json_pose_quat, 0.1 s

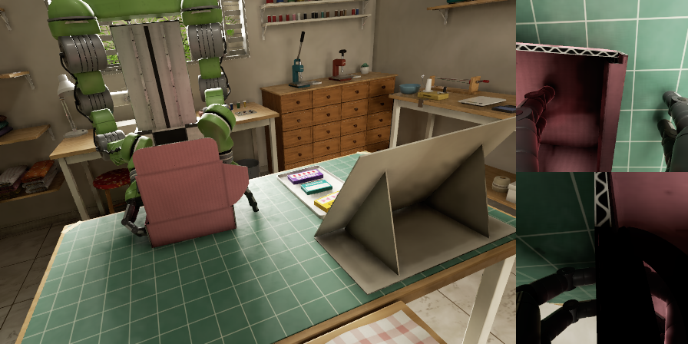R 534 -59 22, 70 3 -71, -3 100 2, 7, tips 19 -9 129, 18 14 128, -18 12 130, -18 -9 128. L 489 148 18, 1 -2 -100, -5 100 -2, 119, tips 18 74 147, 18 -61 151, -18 -74 147, -18 74 146. Base. Camera 1206 88 453, -89 19 -41, 25 96 -9
{"right": {"position": [0.534, -0.059, 0.022], "rotation": [0.381, -0.010, 0.924, 0.013], "gripper": 0.007, "thumb": [0.019, -0.009, 0.129], "index": [0.018, 0.014, 0.128], "middle": [-0.018, 0.012, 0.130], "ring": [-0.018, -0.009, 0.128]}, "left": {"position": [0.489, 0.148, 0.018], "rotation": [0.007, -0.024, 1.000, -0.012], "gripper": 0.119, "thumb": [0.018, 0.074, 0.147], "index": [0.018, -0.061, 0.151], "middle": [-0.018, -0.074, 0.147], "ring": [-0.018, 0.074, 0.146]}, "base": [0.000, 0.000, 0.000]}

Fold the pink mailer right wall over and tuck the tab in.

{"right": {"position": [0.530, -0.069, -0.004], "rotation": [0.420, 0.001, 0.908, 0.000], "gripper": 0.004, "thumb": [0.019, -0.009, 0.128], "index": [0.018, 0.012, 0.127], "middle": [-0.018, 0.006, 0.127], "ring": [-0.018, -0.007, 0.127]}, "left": {"position": [0.481, 0.156, -0.004], "rotation": [0.000, -0.011, 0.999, 0.043], "gripper": 0.113, "index": [0.018, -0.056, 0.152], "middle": [-0.018, -0.073, 0.146], "ring": [-0.018, 0.075, 0.146]}}
